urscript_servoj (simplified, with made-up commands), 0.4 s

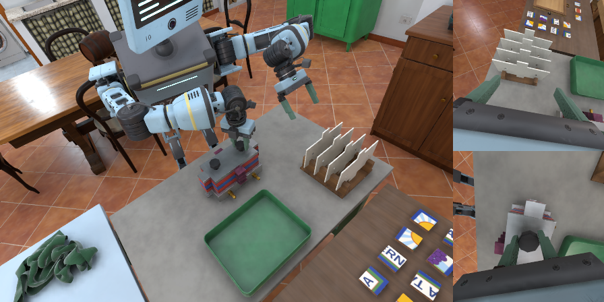R joints 126 -7 -91 73 98 -90 -49, 468 121 141, -1 1 -100, 77 63 0, 38. L joints 140 74 -96 130 66 -83 -110, 503 363 231, 63 16 -76, 25 -97 1, 110. Torso joints 390. Base. Camera 1068 -92 810, -66 17 -73, 39 91 -14
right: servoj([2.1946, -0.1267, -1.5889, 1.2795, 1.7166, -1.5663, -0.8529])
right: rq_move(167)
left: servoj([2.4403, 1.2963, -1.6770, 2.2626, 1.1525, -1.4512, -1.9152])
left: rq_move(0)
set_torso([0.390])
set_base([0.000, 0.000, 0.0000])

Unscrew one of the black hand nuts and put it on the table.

right: servoj([2.1764, -0.1181, -1.5634, 1.2849, 1.6816, -1.5899, -1.7416])
right: rq_move(190)
left: servoj([2.4385, 1.2935, -1.6784, 2.2618, 1.1504, -1.4505, -1.9128])
set_base([0.000, 0.000, -0.0002])
